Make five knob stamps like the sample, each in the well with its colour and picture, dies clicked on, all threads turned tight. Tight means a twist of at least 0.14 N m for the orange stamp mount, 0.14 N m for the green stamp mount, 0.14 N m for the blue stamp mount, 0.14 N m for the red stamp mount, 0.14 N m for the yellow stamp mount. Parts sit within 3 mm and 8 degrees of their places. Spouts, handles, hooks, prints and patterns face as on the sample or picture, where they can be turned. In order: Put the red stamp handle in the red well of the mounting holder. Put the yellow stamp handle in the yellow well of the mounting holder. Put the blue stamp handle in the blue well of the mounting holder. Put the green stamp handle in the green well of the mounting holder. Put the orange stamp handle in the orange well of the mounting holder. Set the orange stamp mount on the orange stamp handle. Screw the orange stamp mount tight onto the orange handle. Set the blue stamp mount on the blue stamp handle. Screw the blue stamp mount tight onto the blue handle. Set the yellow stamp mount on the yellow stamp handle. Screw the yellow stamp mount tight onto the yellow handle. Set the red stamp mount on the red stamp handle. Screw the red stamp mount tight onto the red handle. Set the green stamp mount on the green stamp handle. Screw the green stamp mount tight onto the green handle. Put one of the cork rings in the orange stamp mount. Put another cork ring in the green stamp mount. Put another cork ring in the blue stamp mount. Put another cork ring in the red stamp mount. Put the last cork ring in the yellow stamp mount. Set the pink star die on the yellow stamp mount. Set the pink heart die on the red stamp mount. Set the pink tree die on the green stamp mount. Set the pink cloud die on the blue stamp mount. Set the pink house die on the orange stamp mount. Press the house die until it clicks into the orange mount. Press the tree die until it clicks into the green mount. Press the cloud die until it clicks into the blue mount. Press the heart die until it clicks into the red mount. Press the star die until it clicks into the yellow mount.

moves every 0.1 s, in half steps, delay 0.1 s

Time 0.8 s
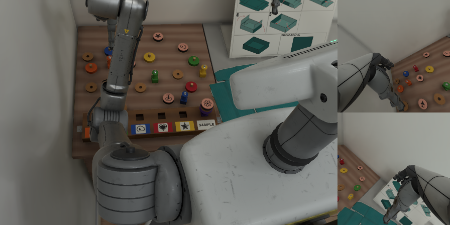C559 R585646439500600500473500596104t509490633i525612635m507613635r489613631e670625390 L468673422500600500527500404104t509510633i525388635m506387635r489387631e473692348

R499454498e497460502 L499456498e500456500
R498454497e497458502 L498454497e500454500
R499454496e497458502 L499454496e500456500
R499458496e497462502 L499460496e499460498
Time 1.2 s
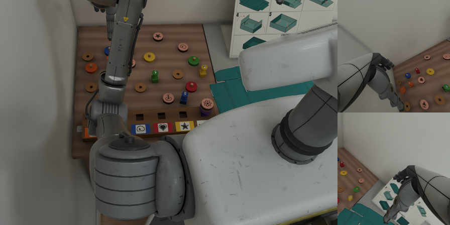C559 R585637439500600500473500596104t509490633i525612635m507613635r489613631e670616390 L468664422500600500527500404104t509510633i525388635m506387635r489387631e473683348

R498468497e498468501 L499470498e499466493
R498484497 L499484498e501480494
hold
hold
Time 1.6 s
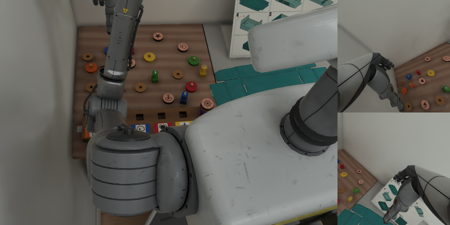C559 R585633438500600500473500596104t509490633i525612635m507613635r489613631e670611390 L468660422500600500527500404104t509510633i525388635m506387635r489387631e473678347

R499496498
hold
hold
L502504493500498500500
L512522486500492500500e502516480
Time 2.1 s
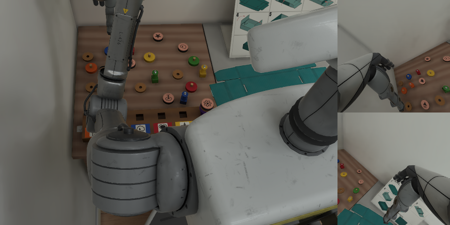C559 R585633439500600500473500596104t509490633i525612635m507613635r489613631e670612390 L468660422500600500527500404104t509510633i525388635m506387635r489387631e473679347

L527550473501482502500e505536458
L545576457503474500500e509554434
L565594441507470499500e516566414
L583604424510468497500e523570393
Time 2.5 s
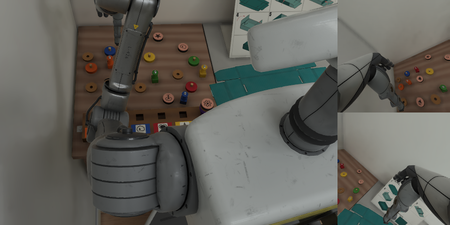C559 R585633439500600500473500596104t509490633i525612635m507613635r489613631e670611390 L475672416499600501541501409104t509510633i525388635m506387635r489387631e475689334

L599604406513468490500e529570378
L611596392518470484500e534564369
L615580384518474478500e537554366
L612558384517478474500e538540373
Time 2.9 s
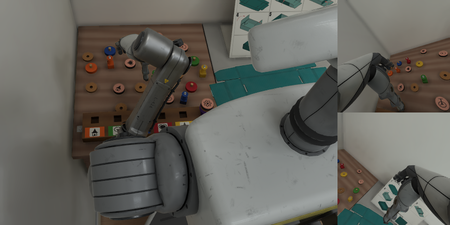C559 R585633439500600500473500596104t509490633i525612635m507613635r489613631e670612390 L497693397505599513560508421104t509510633i525388635m506387635r489387631e481703306

L598538395515482470500e536526390
L579522412512484473500e530516412
L554510439507490479500e523508441
L528504468503494488500e512502470
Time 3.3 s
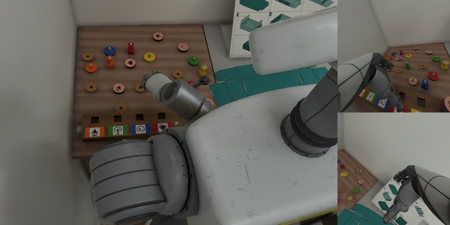C559 R585633438500600500473500596104t509490633i525612635m507613635r489613631e670612390 L516699377520595526571504430104t509510633i525388635m506387635r489387631e487707287

L509500488e507500492
hold
hold
hold
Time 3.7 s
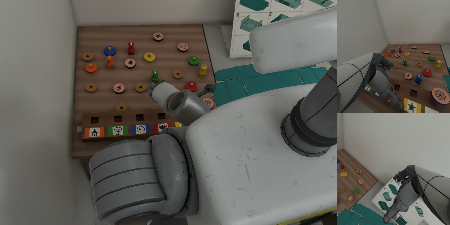C559 R585633439500600500473500596104t509490633i525612635m507613635r489613631e670611390 L519700375523594527573502431104t509510633i525388635m506387635r489387631e488707285

hold
hold
L498498497
hold
hold
L498498497
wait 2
R496498495
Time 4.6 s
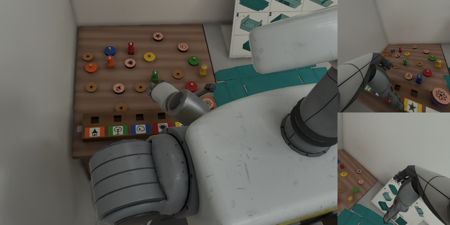C559 R585633439500600500473500596104t509490633i525612635m507613635r489613631e670611390 L519700375523594526572502431104t509510633i525388635m506387635r489387631e488707285

R493502491497502505500
R485510481490504513500e505508496
R476516470485506522500e507506492
R469518461480510529500e510506490
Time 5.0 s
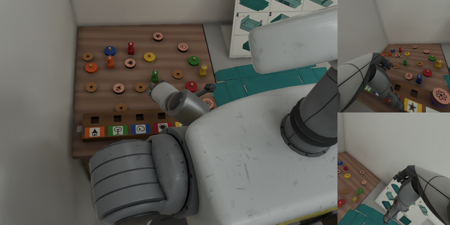C559 R582635435491599494475504597104t509490633i525612635m507613635r489613631e671612389 L519700375523594526572502431104t509510633i525388635m506387635r489387631e488707285

R462520451472514535500e511510489
R454520442462518543500e516512485
R448516434453524550500e516514482
R445506427442532556500e521516478
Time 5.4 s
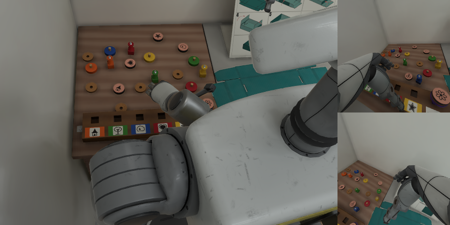C559 R572639424462588473484523596104t509490633i525612635m507613635r489613631e674614386 L519700375523594526572502431104t509510633i525388635m506387635r489387631e488706285

R440492425430538560500e523520477
R440476430420544563500e518522478
R439456442410552566500e520524477
R442438459398556571500e515528478
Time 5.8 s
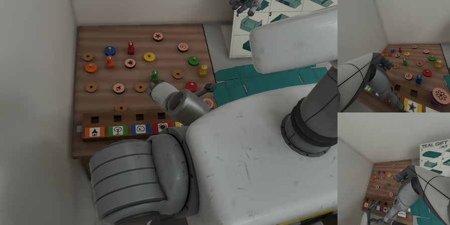C559 R559634410425549456492560580104t509490633i525612635m507613635r489613631e677617383 L519700375523594526572502431104t509510633i525388635m506387635r489387631e488707285

R449420484386560572500e512534480
R462408513376562575500e512536480
R478408543367564577500e505542483
R500420574358564579500e506546482
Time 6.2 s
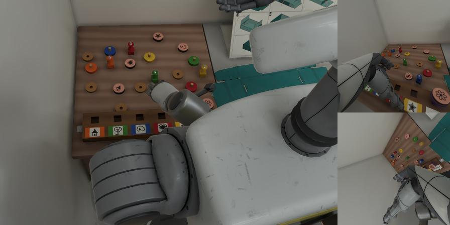C559 R549615411404474487472594518104t509490633i525612635m507613635r489613631e680622378 L519700375523594526572502431104t509510633i525388635m506387635r489387631e488707285

R521440598351562579500e500552484
R541478613347558580500e498556484
R556518616347558580500
R567564610351558577500
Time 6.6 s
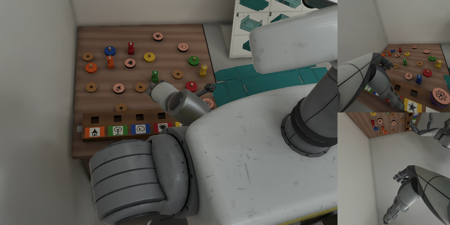C559 R556605435439458567422546458104t509490633i525612635m506613635r489613631e681630375 L519700375523594526572502431104t509510633i525388635m506387635r489387631e488707285

R572598594356558576500e497556480
R573628573362560574500e497550480
R570646547371562566500e498542481
R566660519379562557500e495544481
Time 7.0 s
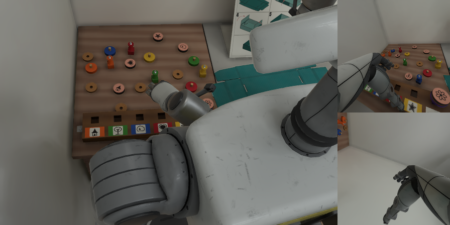C559 R573630455481527594407465491104t509490633i525612635m506613635r489613631e681640371 L519700375523594526572502431104t509510633i525388635m506387635r489387631e488707285

R562662494389562550500e497540480
R556656471401562540500e498532481
R551646455413558528500e499526483
R545634444424554520500e498524484
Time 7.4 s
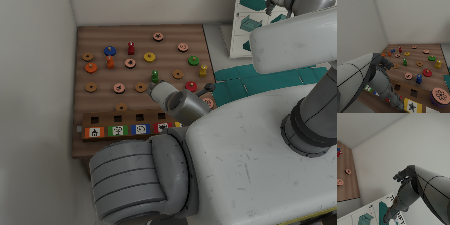C559 R587669450495587549437459566104t509490633i525612635m506613635r489613631e681649366 L519700375523594526572502431104t509510633i525388635m506387635r489387631e488707285

R540616441435548511500e497522487
R534598440445542505500e497518490
R529576444454534500500
R523558451466526499500
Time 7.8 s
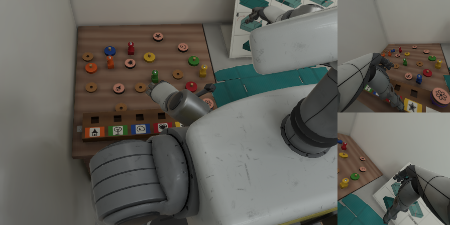C559 R594689438498599515461485591104t509490633i525612635m507613635r489613631e681652363 L519700375523594526572502431104t509510633i525388635m506387635r489387631e488707285

R514538463476518499500
R507522477486510498500
R503506490493504498500
hold
